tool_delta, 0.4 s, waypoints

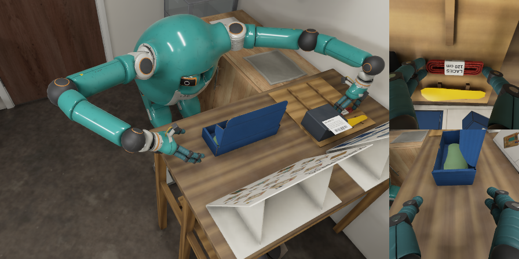R 37 800 645, 75 53 40, 47 0 -88, 116, tips 0 -67 146, 12 66 147, -12 66 147. L 703 833 892, 0 100 0, 90 0 44, 102, tips 0 60 145, 12 -59 146, -12 -58 146. Base. Camera 1716, 5 74 67, 100 -7 0

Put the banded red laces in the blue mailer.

R500500500500500500499i500500500m500500500 L500501501500500500481t500489502i500512502m500511502 B500500500
